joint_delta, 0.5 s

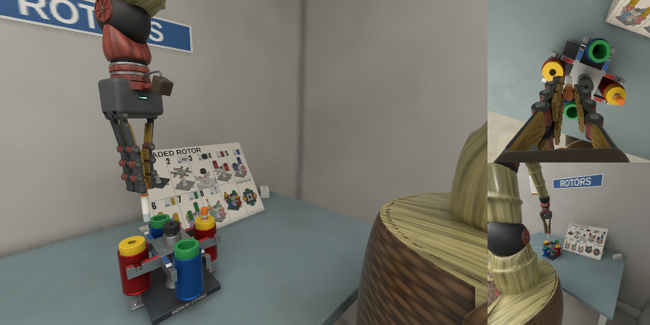R joints -48 11 31 91 -1 47 10, 405 418 244, 1 0 -100, 62 -78 1, 15. Torso joints 281. Base. Camera -45 396 349, 91 -38 -18, -39 -92 -2

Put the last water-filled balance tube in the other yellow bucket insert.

R469530483499506487508497 B500500500
